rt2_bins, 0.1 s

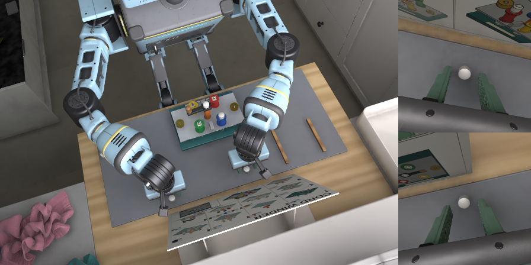R 674 -203 45, 0 0 -100, 0 -100 0, 42. L 662 56 36, 0 0 -100, -2 -100 0, 42. Base. Camera 1017 -133 1062, -45 7 -89, 30 95 -8

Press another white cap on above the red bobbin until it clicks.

0 128 128 128 128 128 128 159 128 128 125 128 128 128 159 128 128 128
